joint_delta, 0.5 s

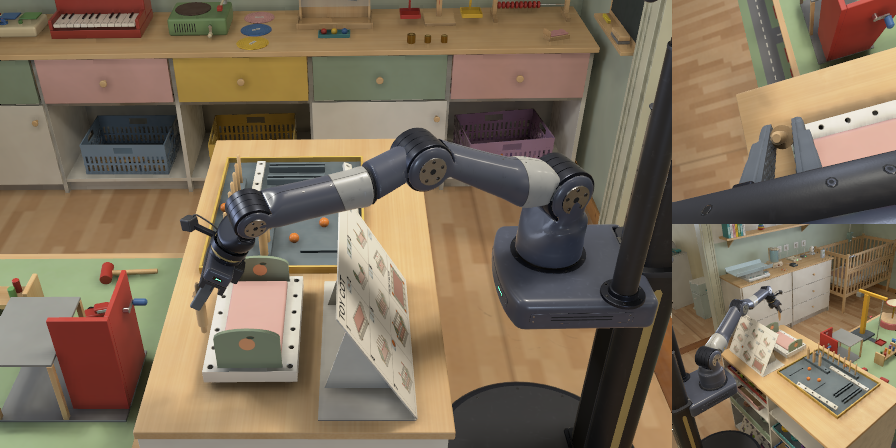R joints -23 71 18 -13 64 27, 789 262 225, 50 -1 -87, -1 -100 0, 19. Torso joints 589. Base. Camera 509 1391 1196, 1 -81 -58, -100 0 -2

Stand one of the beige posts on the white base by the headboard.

R498526551489426522481 B500500500
